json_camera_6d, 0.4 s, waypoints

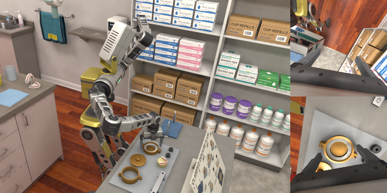R 36 297 1460, -7 85 52, 98 -5 21, 110. L -43 -404 1912, -7 85 52, 22 -49 84, 110. Base. Camera 1052, 7 -85 -52
{"right": {"position": [0.036, 0.297, 1.460], "rotation": [-0.208, -0.518, 0.830, 0.976, -0.051, 0.213], "gripper": 0.110}, "left": {"position": [-0.043, -0.404, 1.912], "rotation": [-0.972, -0.174, 0.155, 0.223, -0.493, 0.841], "gripper": 0.110}, "base": [0.000, 0.000, 0.000]}

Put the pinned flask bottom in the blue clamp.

{"right": {"position": [0.035, 0.310, 1.468], "rotation": [-0.209, -0.518, 0.829, 0.976, -0.052, 0.213], "gripper": 0.110}, "left": {"position": [-0.043, -0.404, 1.912], "rotation": [-0.972, -0.174, 0.155, 0.223, -0.494, 0.841], "gripper": 0.110}, "base": [0.000, 0.000, 0.000]}
